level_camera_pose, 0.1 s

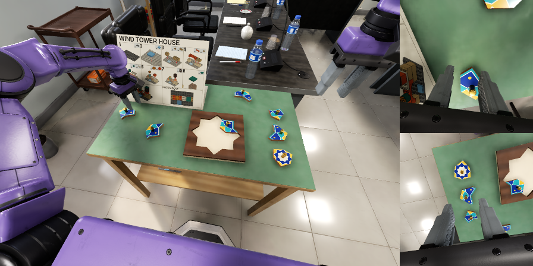R 318 242 307, 0 100 0, -98 0 17, 40. L -301 499 528, 1 100 0, -56 0 -83, 40. Base. Camera 573, 0 81 59, 100 0 0
R579561327500600500402500517040 L425625382501600500444500417040 B500500500

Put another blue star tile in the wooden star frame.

L413626384500600500444500417040
